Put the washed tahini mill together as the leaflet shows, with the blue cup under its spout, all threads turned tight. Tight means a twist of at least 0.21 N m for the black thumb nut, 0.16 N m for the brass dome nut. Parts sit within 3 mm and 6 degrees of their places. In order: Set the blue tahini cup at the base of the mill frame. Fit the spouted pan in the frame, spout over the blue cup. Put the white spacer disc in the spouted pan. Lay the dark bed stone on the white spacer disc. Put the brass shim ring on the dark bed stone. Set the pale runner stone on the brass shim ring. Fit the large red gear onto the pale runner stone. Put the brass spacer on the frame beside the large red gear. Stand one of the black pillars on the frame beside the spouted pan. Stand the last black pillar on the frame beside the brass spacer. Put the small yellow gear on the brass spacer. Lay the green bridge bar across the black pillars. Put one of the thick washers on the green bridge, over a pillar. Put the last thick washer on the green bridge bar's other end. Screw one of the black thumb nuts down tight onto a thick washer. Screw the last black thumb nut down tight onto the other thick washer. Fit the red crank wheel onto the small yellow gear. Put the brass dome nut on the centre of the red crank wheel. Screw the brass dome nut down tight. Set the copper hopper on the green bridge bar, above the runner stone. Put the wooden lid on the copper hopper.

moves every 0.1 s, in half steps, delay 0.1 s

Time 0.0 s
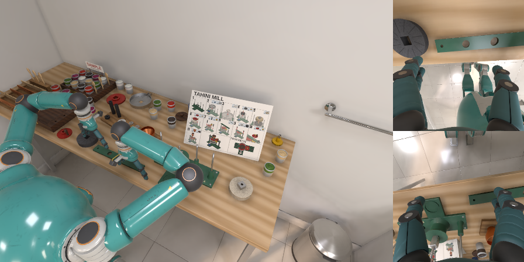C545 R432699386500600499416500555126t500425646i512574647m488574647e496653347 L379699427499600499583500445126t500575645i512426647m488426647e309660445

hold
R500492500 L500492500
R499476498502500499500e497498502 L499476498502500499500e504498499
R499456498e491490501 L499456498e508492497
R499444498502500499500e488472493 L500444500502500499500e507474493
R500448500502500499500e488466489 L499446498502500499500e504466488
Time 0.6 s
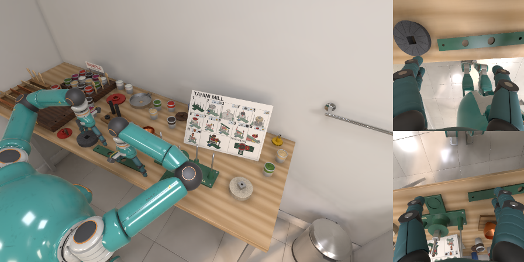C545 R432691385500600501416500555126t500425646i512574647m488574647e495651347 L379692427500600500583500445126t500575645i512426647m488426647e310659444

R500456500e488468486 L499454498e500466486
R500462500e486468483 L500464500e499468484
R502474499e486476480 L501474502498500501500e499472481
R501490502497500502500e486488480 L501490502497500502500e498482479
R502506503e492506491 L501506502497500502500e500500490
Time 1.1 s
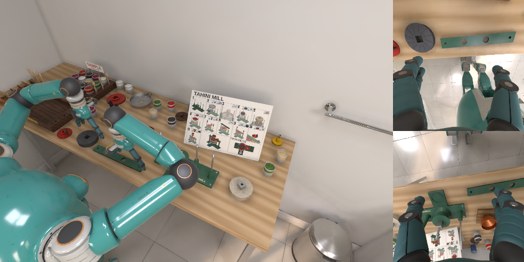C545 R432681385501600501416500555126t500425646i512574647m488574647e491643343 L379681427501600501583500445126t500575645i512426647m488426647e310649440

Re497512499 L501510502
hold
R500492500502500499500
hold
R499494498 L499494498
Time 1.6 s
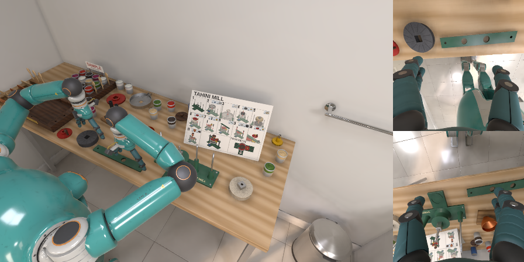C545 R432682386500600499416500555126t500425646i512574647m488574647e490644342 L379682427500600499583500445126t500575645i512426647m488426647e310650439

R500484500e499480498 L500482500
R502468499e500460493 L498466501500498500500e499466498
R509450496500498500500e502438482 L495448503500492500500e493438493
R519436489500496500500e505422465 L490434507500480500500e485426489
R538428481500492500500e511422449 L485428513500464500500e479424483
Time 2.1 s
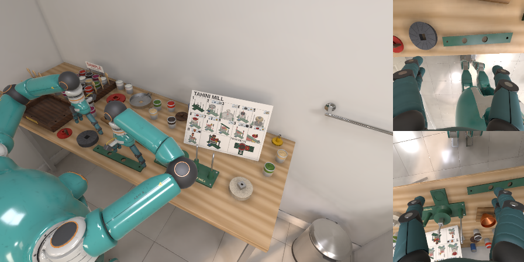C545 R434674385500600499416501554126t500425646i512574647m488574647e490636340 L378674428499600499586500449126t500575645i512426647m488426647e309642438

R557430473500488500500e517432433 L477432520500448500500e471426476
R577440464500486500500e524454418 L470444528500434500500e464430472
R592450457500482500500e526466407 L467454533500422500500e462450473
R601466453500480500500e526484407 L463468535500416500500
R604472453500480500500e524498411 L460476537503412501500
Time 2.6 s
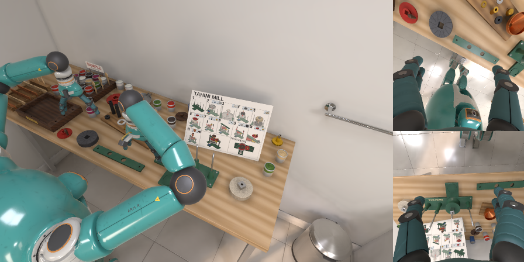C545 R453658376500600500409500542126t500425646i512574647m488574647e495620320 L371658435500600499600500505126t500575645i512426647m488426647e301624432

R605476452499480498500e520506419 L461480539501410502500
R603474452499480498500e511498420 L461478539500412500500
R604476451499480498500e504494425 L460480537500412500500
R604474451501478497500 L460478537502410499500
R604478451499478498500 L460480537502410499500
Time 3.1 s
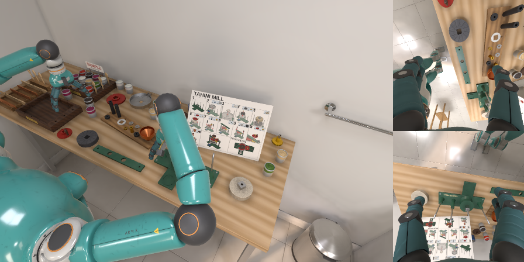C545 R482651363500600500403500524126t500425646i512574647m488574647e500620297 L360653445500600499563501578126t500575645i512426647m488426647e294622428

R601478453499480498500 L460480537500410500500
R590480458499482498500 L461480539500410500500
R574484466499486498500 L462480536500414500500
R550488478499490498500e500494486 L465482531500422500500
R527492486501494497500e496494491 L472486526501434502500
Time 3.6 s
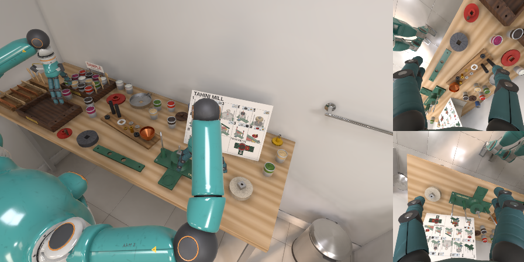C545 R506646352499600499400499508126t500425646i512574647m488574647e500622286 L350647455500600500485500599126t500575645i512426647m488426647e289620425

R511496495e497496495 L479490519501454502500
Re499498498 L489496512500474500500
R500498500500500500500 L495496506502488499500
R500500500
hold
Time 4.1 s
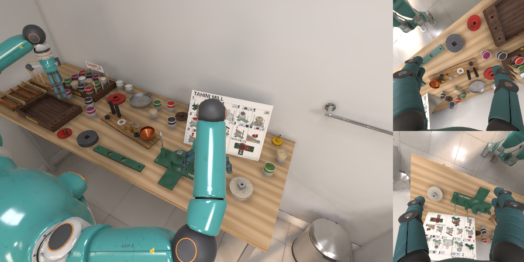C545 R508645351500600500400500506126t500425646i512574647m488574647e499621285 L346645459500600501455500589126t500575645i512426647m488426647e288620424

hold
B501500498
B506502491
B513505478
B520508465
L505504507498500501500 B527510453
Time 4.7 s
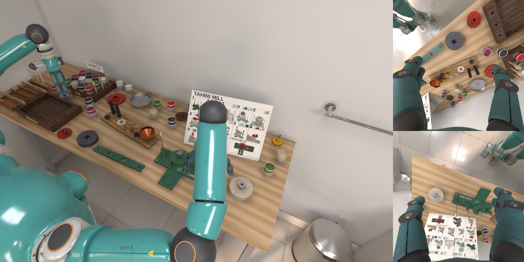C545 R510645349500600500400500510126t500425646i512574647m488574647e499621284 L350645461500600501458499591126t500575645i512426647m488426647e292620429

L502502503 B533511444
B538512436
B542513430
B544514426
B545514424
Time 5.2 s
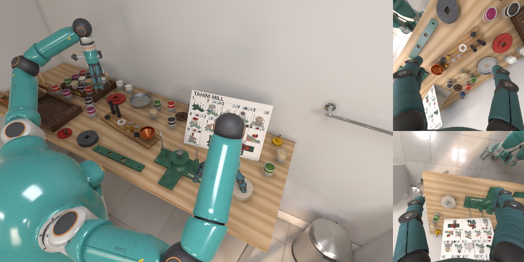C545 R519645337500600500405500531126t500425646i512574647m488574647e494621275 L388645481500600500479500598126t500575645i512426647m488426647e324620462

B544514425
B543514428
B539513434
B535511441
B529509450
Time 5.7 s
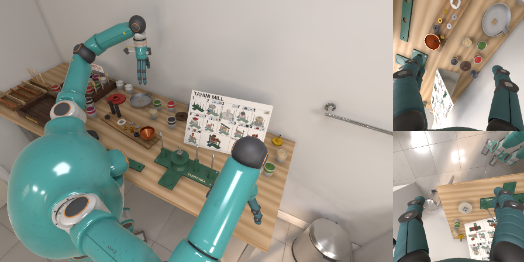C545 R527645319500600499417500556126t500425646i512574647m488574647e486621266 L441646494500600500506500600126t500575645i512426647m488426647e374620492

B523508460
B516506473
B508503486
hold
hold
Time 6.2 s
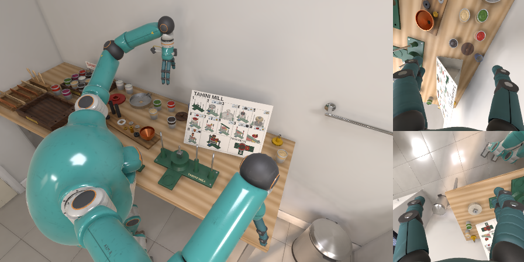C545 R530645309500600499425500566126t500425646i512574647m488574647e481621262 L467646494500600500520500598126t500575645i512426647m488426647e400620502

hold
hold
hold
hold
hold
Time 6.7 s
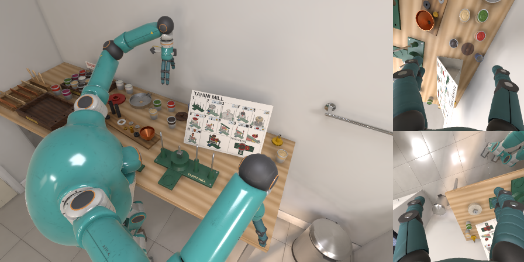C545 R529645309500600499425500566126t500425646i512574647m488574647e481621262 L467646493500600500519500598126t500575645i512426647m488426647e400620501

hold
hold
hold
L503508505500496500500t500492500i500509500m500509500
L507516510502492499500t500488500i500512500m500512500
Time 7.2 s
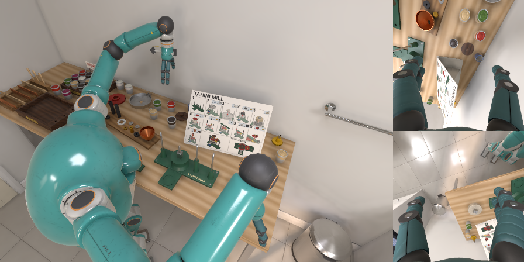C545 R529645309500600499425500566126t500425646i512574647m488574647e481621262 L467646494500600500519499598126t500575645i512426647m488426647e400620501

L513528515502488499500t500489500i500511500m500511500
L518536519502486496500t500491499i500511499m500511499
L521546524502482496500t500493500i500511500m500511500
L523552530502478496500t500494500i500511500m500511500
L526560535503474493500t500494500i500512500m500512500
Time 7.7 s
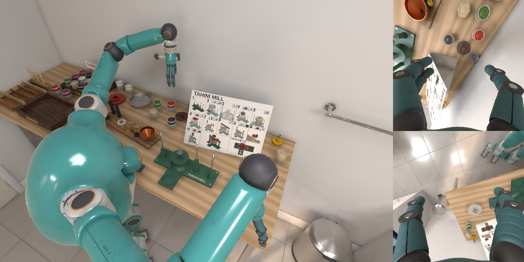C545 R529645309500600499425500566126t500425646i512574647m488574647e481621262 L471655499502600502505498600097t500559646i512445647m488445647e400622502

L530566537504472492500t500493500i500512500m500512500
L530568537503470493500t500492500i500510500m500510500
L532568536503470493500t500492500i500505500m500505500
L532568536503472493500t500491500i500503500m500503500
L530568537503472493500t500491500i500502500m500502500
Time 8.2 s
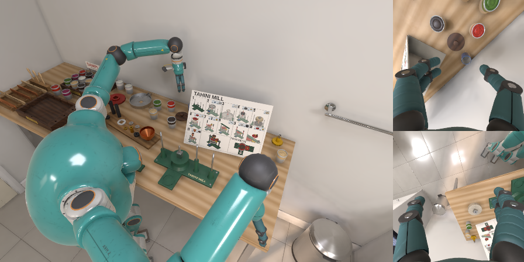C545 R529645309500600499425500566126t500425646i512574647m488574647e481621262 L479673509507600506478495597073t500549646i512458647m488458647e401628504

L531568539502470492500t500497500i500506500m500506500
L531568539502470492500t500501500i500501500m500501500
L529568539502472492500t500497500i500503500m500503500e517518500
L529566536502472492500t500497500i500498500m500498500
L528560534502474492500
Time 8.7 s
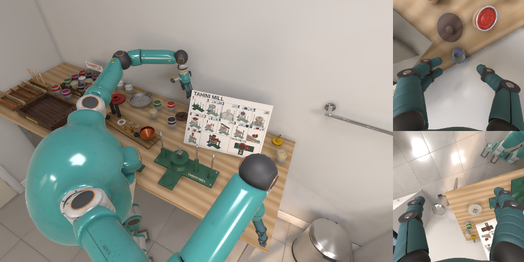C545 R529645309500600499425500566126t500425646i512574647m488574647e481620262 L488692519511599510452497588064t500543646i512462647m488462647e406634505

L526560531502476492500
L524548527502480492500
L517538522501484494500
L513530515499488496500
L510520510501492497500
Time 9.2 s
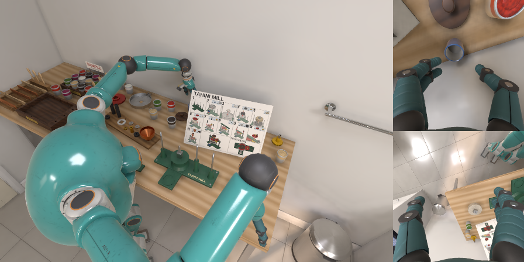C545 R529645309500600499425500566126t500425646i512574647m488574647e481620262 L494706527515598513436499577064t500541646i512460647m488460647e412640504

L505510507501494497500
hold
L500500500500500500500
hold
hold
